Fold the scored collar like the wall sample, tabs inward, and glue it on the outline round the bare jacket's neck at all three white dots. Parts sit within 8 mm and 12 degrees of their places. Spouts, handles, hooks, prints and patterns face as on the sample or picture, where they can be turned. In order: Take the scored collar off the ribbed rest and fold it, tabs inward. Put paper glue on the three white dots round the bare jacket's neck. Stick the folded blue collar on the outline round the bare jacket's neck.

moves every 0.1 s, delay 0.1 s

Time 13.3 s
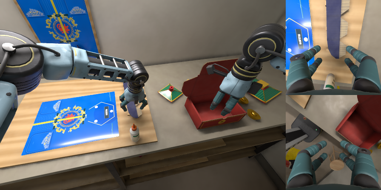C547 R566588321500600500565500576032t519476631i519524631m481524631r481476631e618547266 L487623349488598515597509521062t519539631i519461631m481461631r481539631e438534301 E500547

L499518499e502516504
R499499499 L499526499500501500500e500523505
L500528499e501525505
L499524499
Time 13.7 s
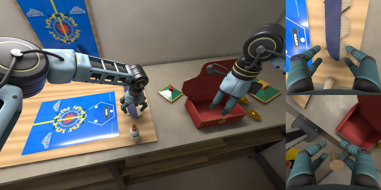C547 R566588321500600500565500576032t519476631i519524631m481524631r481476631e618547266 L487629349488598515598509520062t519539631i519461631m481461631r481539631e438537302 E500547

L499519499
L500512499t500496499i500506499m500506499r500494499
L501506499t500495500i500504500m500504500r500496500
L502502500i500506499m500506499r500494499
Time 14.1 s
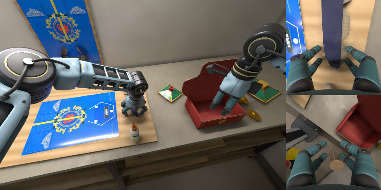C547 R566588321500600500565500576032t519476631i519524631m481524631r481476631e618547266 L487635349488598515598509520055t519536631i519464631m481465631r481536631e439543303 E500547

L503501500t500494500i500508499m500508499r500491499
L503500500t500494499i500509499m500509499r500490499
L503500500t500494499i500508499m500509499r500491499
L503499500t500494499i500508499m500508499r500492499
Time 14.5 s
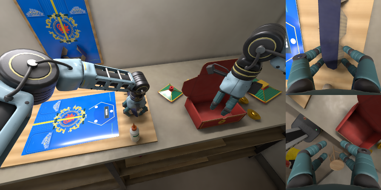C547 R566588321500600500565500576032t519476631i519524631m481524631r481476631e618547266 L489635350488598515598509520042t519530630i519472630m481472630r481528630e440544303 E500547

L503500500t500493500i500509499m500508499r500492499
L503500499t500493500i500509499m500509499r500491499
L503500499t500499501i500499501m500499501r500501501
L503499500t500500501i500501500m500501500r500499500
